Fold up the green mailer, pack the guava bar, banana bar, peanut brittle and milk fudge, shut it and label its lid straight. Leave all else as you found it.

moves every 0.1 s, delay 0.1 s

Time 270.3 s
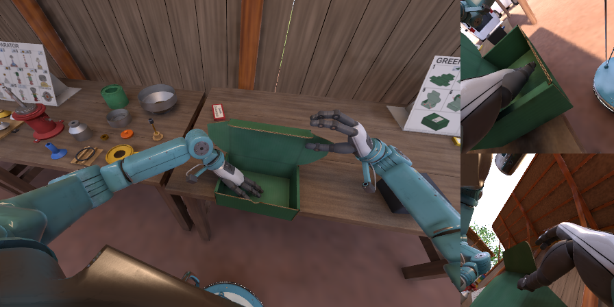C550 R552576330406518530478403492078t515500625i521593626m504593625e601581252 L500638323491599494401492512030t556396574i527356597m504347602e418589298 E520550

R524500496
R508500500
hold
Lm496525521
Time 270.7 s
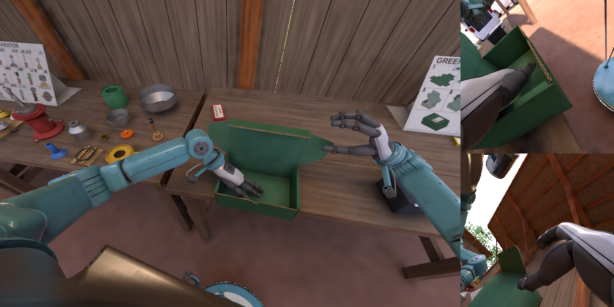C550 R563575328406517530481402497078t515500625i521593626m504593625e604580250 L500638323491599494401492512030t556396574i527356597m504346601e418589298 E520550

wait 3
R500502501
hold
Lm496526520
hold
hold
R520500498498501500500
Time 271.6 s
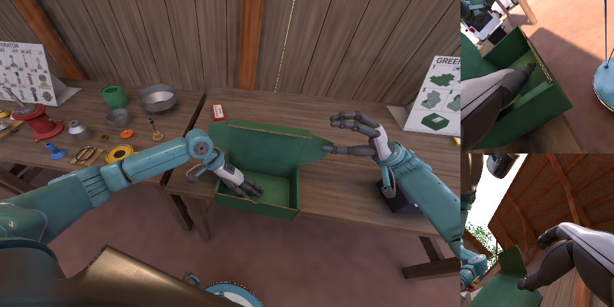C550 R563576328406517530481402497078t515500625i521593626m504593625e604580250 L500638323491599494401492512030t556396574i527356597m504347602e418589298 E520550

R537501494495501502500
R530507495485503505500
R512514498473505508500
R503518500467507510500 Lm496525520
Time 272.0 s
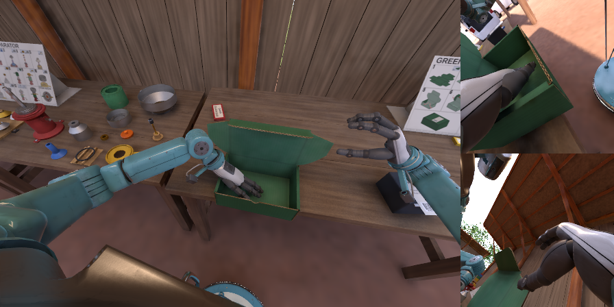C550 R573577326406517531484402507078t515500625i521593626m504593625e607579247 L500637323491599494401492512030t556396574i527356597m504347602e418589298 E520550

R503518500467507511500
R503518500467507511500
R502518500467507510500
R502518500467507510500 Lm497524520
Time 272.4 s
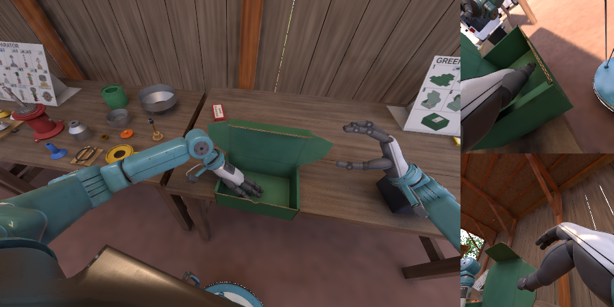C550 R574583325407518531499412548078t515500625i521593626m504593625e613582232 L500638323491599494401492512030t556396574i527356597m504347602e418589298 E520550

R503518500467507510500
R503518500467507510500
R503518501467507510500
R503518501468507510500 Lm496525521
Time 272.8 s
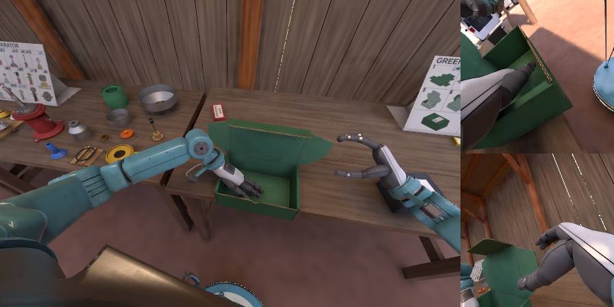C550 R575591325407520531518452586078t515500625i521593626m504593625e619578222 L500638323491599494401492512030t556396574i527356597m505346601e418589298 E520550

R502518501468507510500
R494518502468507510500
R484517503471506509500
R468513506481504505500
